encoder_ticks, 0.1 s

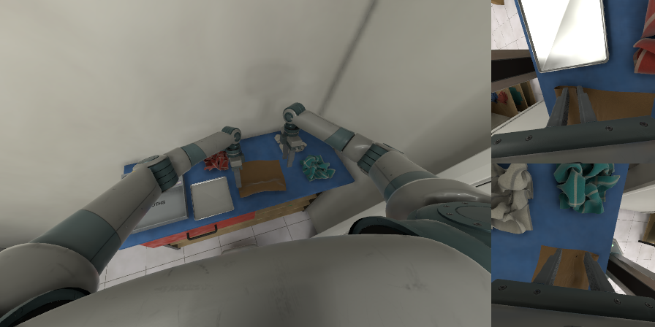R joints 40 38 -52 84 61 -100 -56, 541 -320 872, -26 0 -96, -96 -1 26, 50. L joints 52 -2 -82 51 77 -90 -37, 495 -59 816, -47 0 -88, 88 1 -47, 18. Torso joints 900. Base. Head -12 58. Camera 124 -17 1610, 51 -11 -85, -21 -98 0
2503,2482,1454,3007,2747,907,1411,50,2643,2025,1120,2633,2923,1020,1628,18,900,0,0,2048,1911,2709

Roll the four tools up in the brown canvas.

2503,2481,1453,3007,2747,907,1411,50,2655,2034,1126,2633,2929,1009,1618,18,900,0,0,2048,1911,2709
